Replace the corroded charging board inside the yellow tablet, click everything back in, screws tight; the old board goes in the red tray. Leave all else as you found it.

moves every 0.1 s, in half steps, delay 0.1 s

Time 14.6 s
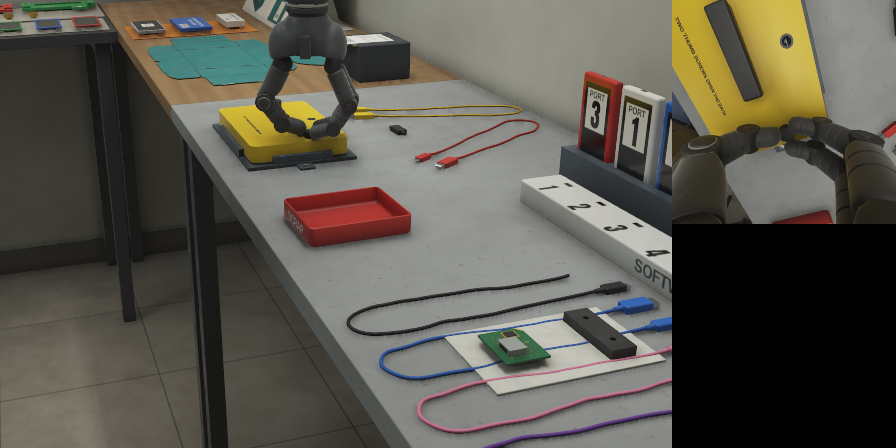C522 R491597580500600500600500494006t500485658i515514661m485512661e455441500

hold
hold
R498498500500502500500t500514492i500485491m500487492
R498494500500508500500t500505497i500494497m500495497e521520482
R498494500500532500500t500499500i500501500m500501500e535536467
R498494500500558500500t500498500i500502500m500502500
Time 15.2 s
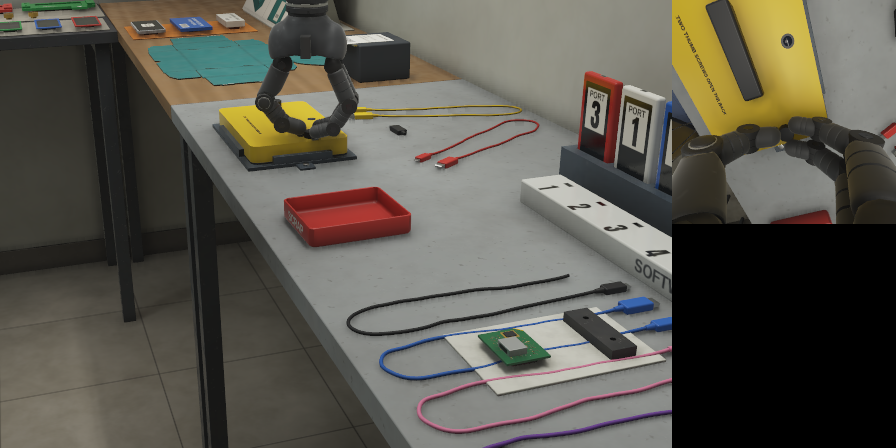C522 R491597580501600500600499494006t500485658i515514661m485512661e456441499

R498494500500570500500t500497500i500504500m500504500
R498494501500582500500t500496500i500505500m500505500
R497498503500592500500t500494500i500505500m500507500
R500498502498600500500t500497500i500503499
R502498500498604500500m500503499
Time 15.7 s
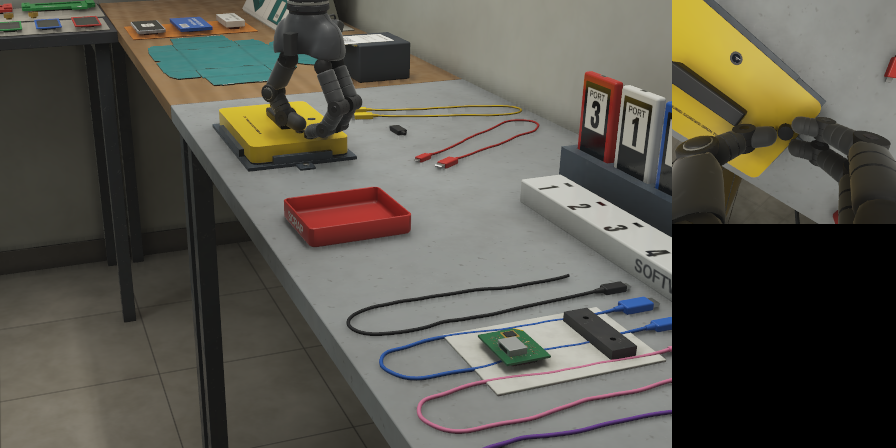C522 R491597581500600500576500435017t500479659i515519661m485517661e462448492

R502498500498602500500
R502500500499602498500
R502498499499604498500
R500496498500604498500
R499496494500604500500
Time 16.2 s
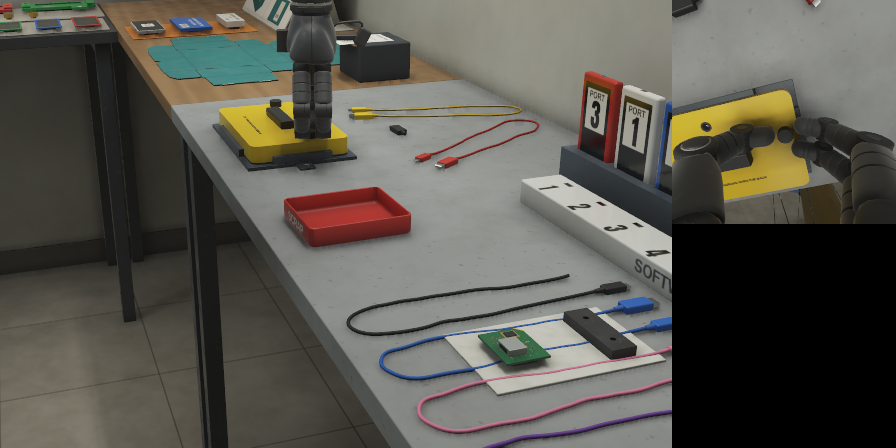C522 R493597581500600500493500400020t500478659i515520660m485520660e468456487

R499496494500602500500
R499498494498602500500e515526487
R498498493498602500500
R495498495498600500500
R493496494498600500500
